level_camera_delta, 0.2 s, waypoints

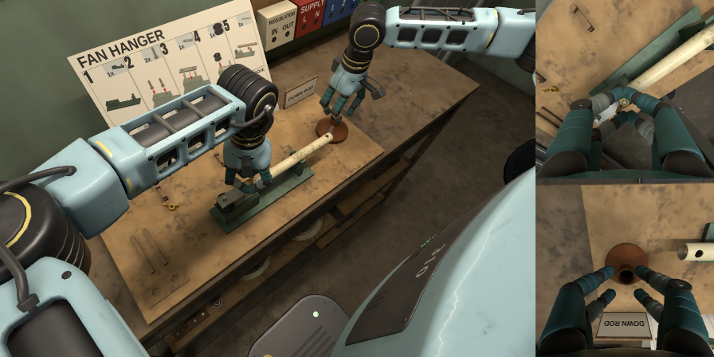R 206 530 551, 1 100 1, -78 1 -62, 25, tips 19 -21 131, 19 21 131, -19 21 131, -19 -21 131. L -16 507 319, 0 100 -1, 100 0 -1, 0, tips 20 3 130, 19 -8 130, -19 -1 129, -19 9 131. Base. Camera 625, 4 84 54, 100 -5 0

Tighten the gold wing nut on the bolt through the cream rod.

R500500500500500500501t500500500i500500500m500500500r500500500 L499501500501535499500t499490495i500518490m500515491r500482491 B500500500
